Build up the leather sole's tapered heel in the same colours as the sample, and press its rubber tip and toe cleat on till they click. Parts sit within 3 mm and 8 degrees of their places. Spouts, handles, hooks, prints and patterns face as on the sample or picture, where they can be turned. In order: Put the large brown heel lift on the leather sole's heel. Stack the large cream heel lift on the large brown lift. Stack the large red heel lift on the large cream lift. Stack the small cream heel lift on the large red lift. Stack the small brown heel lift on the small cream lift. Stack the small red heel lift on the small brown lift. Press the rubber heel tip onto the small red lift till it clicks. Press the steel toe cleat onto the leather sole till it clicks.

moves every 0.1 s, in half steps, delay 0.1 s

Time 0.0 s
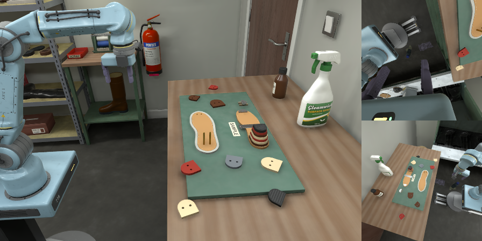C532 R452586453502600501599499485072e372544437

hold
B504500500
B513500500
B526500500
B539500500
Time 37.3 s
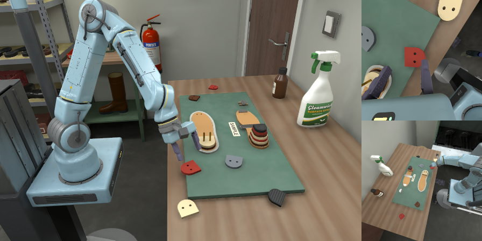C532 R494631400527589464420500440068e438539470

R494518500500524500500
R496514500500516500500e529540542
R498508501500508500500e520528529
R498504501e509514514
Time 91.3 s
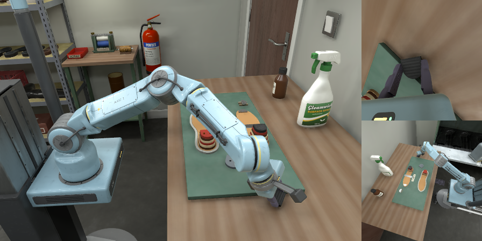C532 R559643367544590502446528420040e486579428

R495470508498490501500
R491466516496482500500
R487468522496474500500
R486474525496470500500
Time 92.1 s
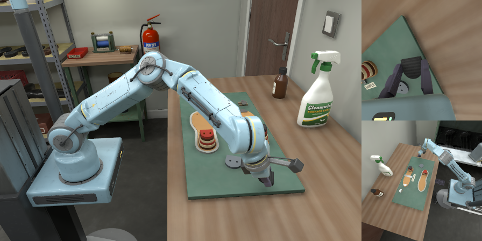C532 R553631376542590513482522404040e478567429

R482484532495464498500
R482486532497464497500e485480506
R482486532497464497500e484480504
R483488534497466497500
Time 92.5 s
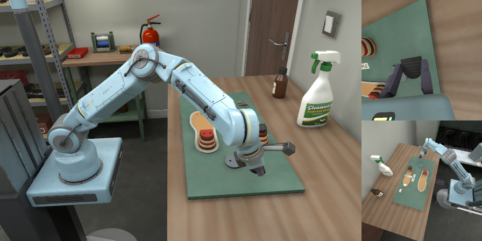C532 R549628384540589521509519402040e474561430

R480486533497466497500
R482488532497464497500
R483488534497464497500
R481488535497464497500
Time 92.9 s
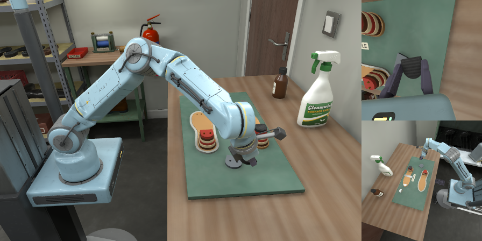C532 R545625391535589528535515408040e470556430

R479490536498464494500
R479490536498464494500
R481492535499464496500
R480494538499464496500
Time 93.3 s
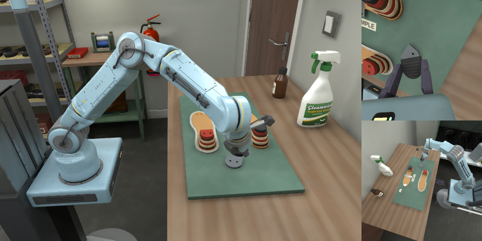C532 R541623399530589536560512421040e466552430

R479496536498466494500
R479494536500466494500
R478496538500464496500
R477496536500464496500
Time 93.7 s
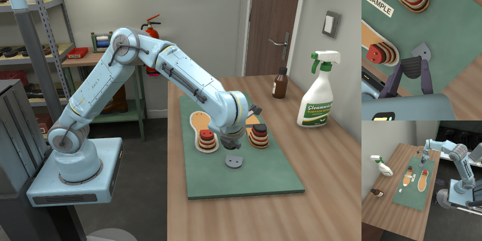C532 R536622407523588542579508439040e462549430

R477494536500464496500
R477496536500466496500
R477498536500466496500
R476500539502464495500
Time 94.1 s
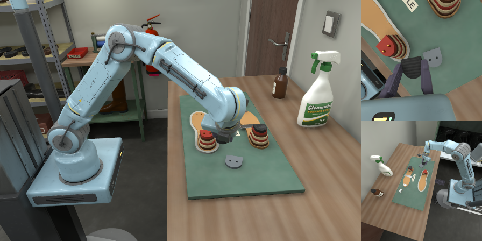C532 R531621415514587547593505462040e459546430

R476502537502464495500
R476504537502466495500
R476504537503466497500
R476504533503468497500
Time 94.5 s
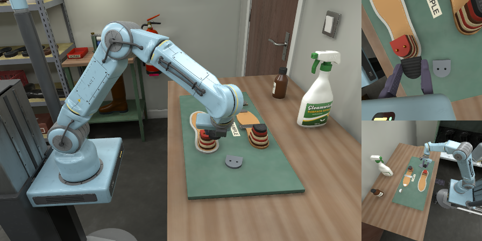C532 R526622423504586551599502488040e458545431

R482504526503474497500
R484502521501480497500
R490502512500488500500
R496500506
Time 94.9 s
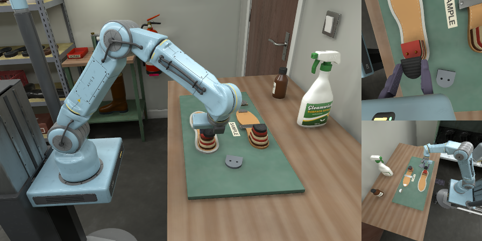C532 R523623428498585552600500504040e457544431

R499500503502498499500
hold
R500500500500500500500
hold
hold
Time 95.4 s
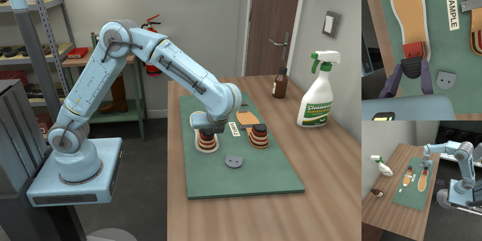C532 R523623428497585553600500505040e457544431

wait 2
R501500502
R501500508
R498502518
R497504525
R498506529
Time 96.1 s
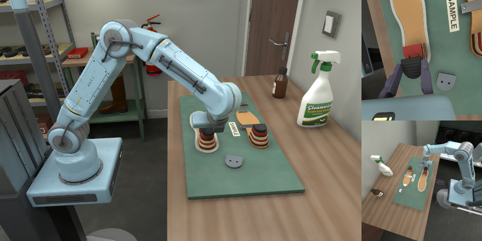C532 R522623431497585553600500505040e456544432

R500506528
R499508520
R498510511
R500510504
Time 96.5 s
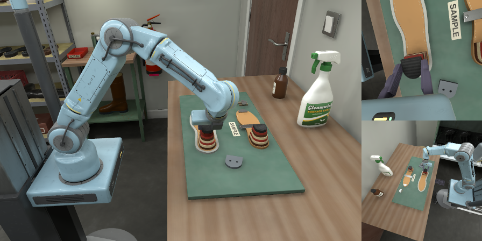C532 R522625436498585553600500505040e456543435

R501510502
R500510500
R499510498
hold
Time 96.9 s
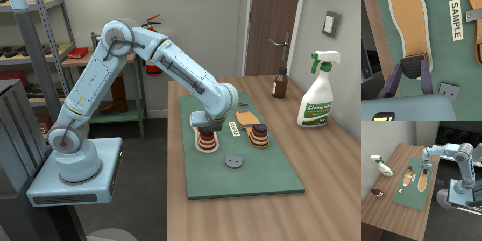C532 R522627436497585553600500505041e457544435

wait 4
R500508500
R500512500
R500518500
R500524500
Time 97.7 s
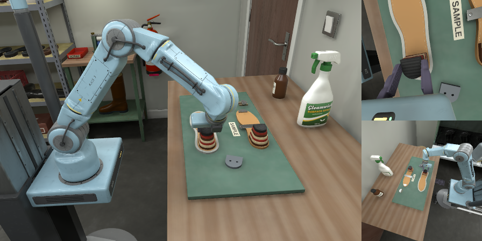C532 R522628436497585553600501504041e457544434

R500528500
R500532500
hold
hold
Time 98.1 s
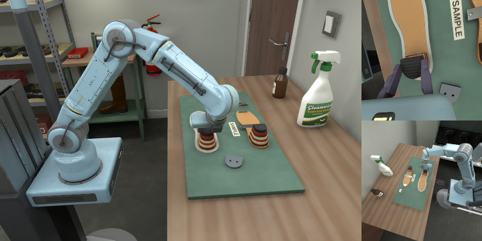C532 R522628436496585553600501504041e458545434

R498522501
R498512501
R498502501
R500494500
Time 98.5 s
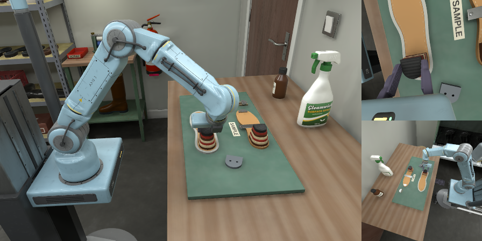C532 R522628436497585553600501504041e457545434

R500492500
hold
hold
hold
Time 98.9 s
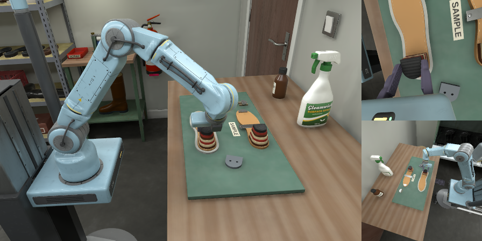C532 R522627436497585553600500505041e457544435

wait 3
R500506500
R500510500
R500510500
R500506500
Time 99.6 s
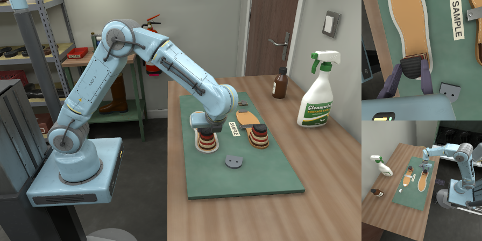C532 R522628436497585553600501505041e457544434

hold
hold
R500506500499500498510
hold
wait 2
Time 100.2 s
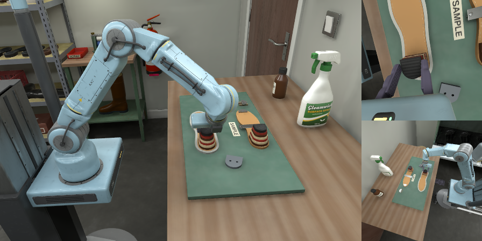C532 R522628436497585553600500505052e457544435

hold
R503500501
R504498500
R503496501
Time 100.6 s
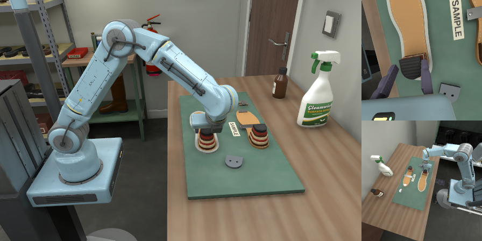C532 R523628436498585553600500505051e457545435

R500484500
R500470500
R504458505500504500500
R509450512500508500500
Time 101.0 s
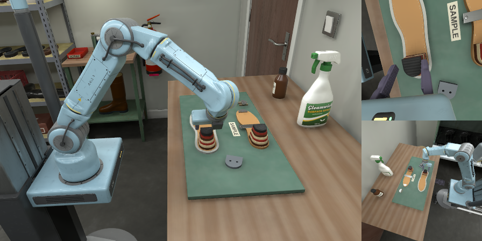C532 R523622437498585553600500503051e455543435

R515454522500514500500
R523462532500522500500
R529474542500528500500
R534484549500532500500
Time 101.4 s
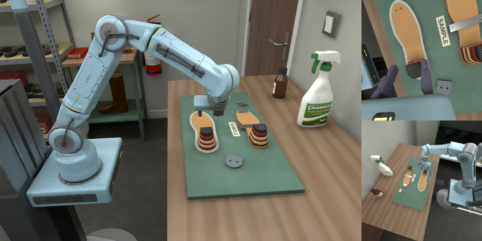C532 R528614443506585552599500488051e452541439

R538492554502536499500
R536498555502538499500
R536502555500538500500
R536502555500536500500e498506550
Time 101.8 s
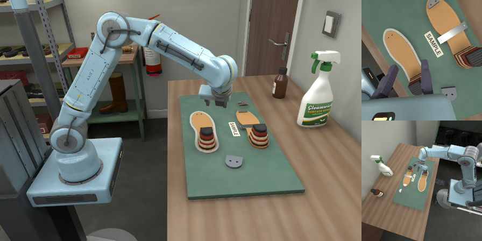C532 R536613455520585549592500461051e451541447

R536504555500536500500
R534508556499536498500
R534510556499536498500
R532512556500538500500
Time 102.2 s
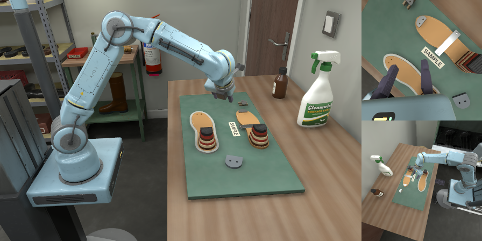C532 R544614467533585542578500438051e451543458

R532514556500538500500
R532516556500536500500
R532518556500536500500
R533520558499538498500
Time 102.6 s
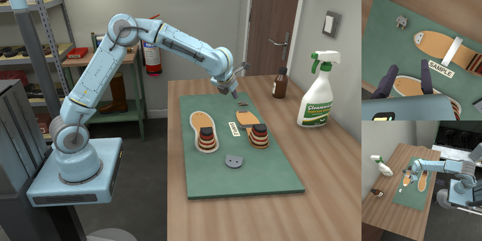C532 R551617479543585531558501418051e452548471

R534522560499536498500
R533524558500536500500
R532528556500538500500
R531532559499538498500
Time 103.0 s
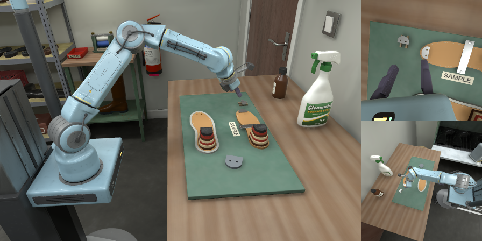C532 R558623492550585517533500405051e453559487

R526534552499536498500
R523534543500534500500
R515530533502530499500
R508526521499524498500
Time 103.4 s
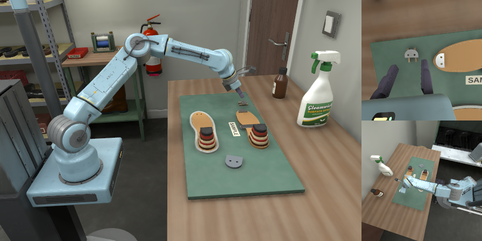C532 R563630502553585504508500400051e455573500

R504518509499516498500
R501510504500508500500
R500504500500504500500
hold
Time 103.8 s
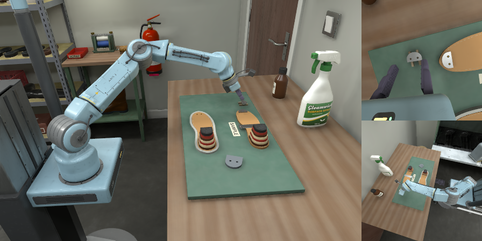C532 R564632503554584500499500400051e455578503

hold
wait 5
R502506499500500500497
R506510500
R513518499
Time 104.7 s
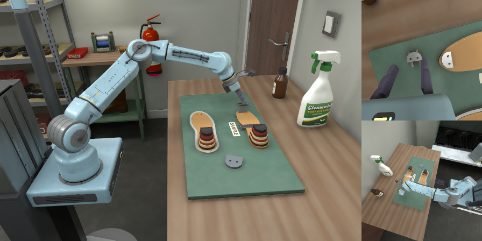C532 R564633503554584500499500400050e456578503

R515524499
R510526498
R504520500
R500512500
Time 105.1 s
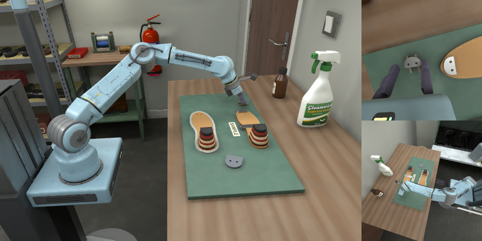C532 R566638503554584500499500400048e458581503

R500508500
hold
hold
R500500500
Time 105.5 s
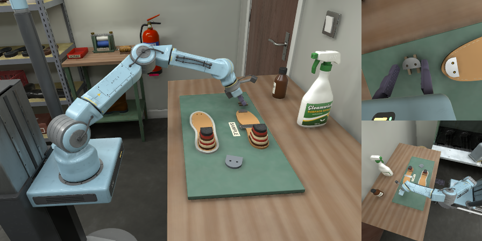C532 R566639503554584500499500400048e458582503

hold
hold
hold
hold
R500500500500500500480
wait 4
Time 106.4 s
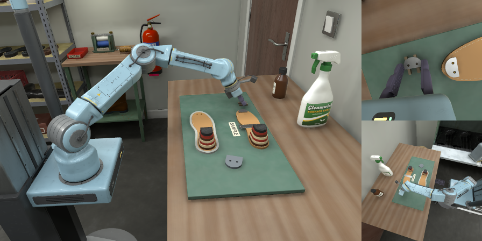C532 R566639503554584500499500400038e458582503

hold
R500498500
R500496500
R500490500
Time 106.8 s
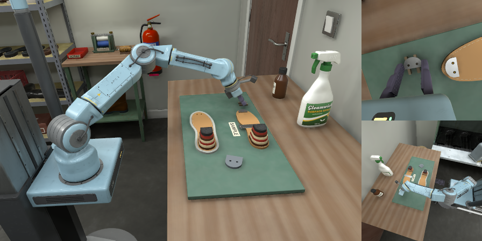C532 R566639503554584500499500400037e458582503

R497482499500498500500
R492474495500492500500
R486472490500484500500
R480476486500478500500
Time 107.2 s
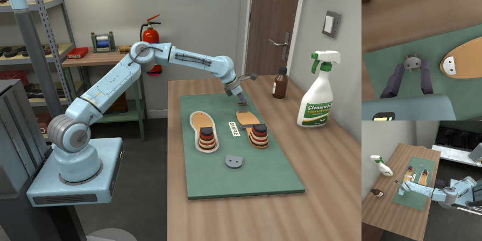C532 R565634502554584502504500400037e456576501

R472482483501472502500
R468488482501466502500
R465490481500462500500
R463494482500462500500
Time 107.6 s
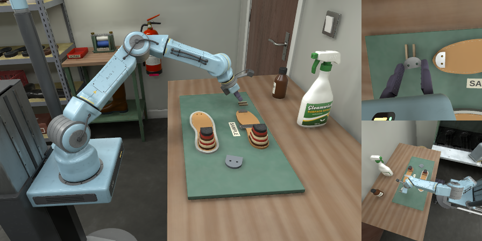C532 R559631499552584514526500404037e454563492

R462496480500462500500
R462498480501460502500
R465498481501460502500
R465498481500462500500
